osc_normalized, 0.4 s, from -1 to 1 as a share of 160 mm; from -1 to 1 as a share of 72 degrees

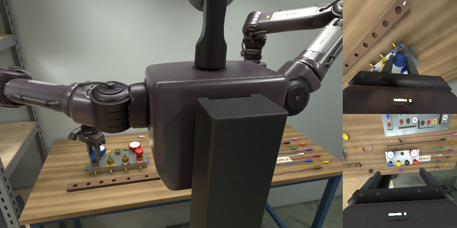R 405 -315 343, 0 0 -100, 0 -100 0, 110. L 431 344 79, 0 0 -100, 70 71 0, 34. Base. Camera -454 193 673, 89 -19 -42, -20 -98 1

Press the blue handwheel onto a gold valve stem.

[0.000, 0.007, 0.002, 0.000, 0.000, 0.000, -1.00, -0.002, 0.003, 0.061, 0.000, 0.000, 0.000, 0.57, 0.000, -0.001, -0.001]
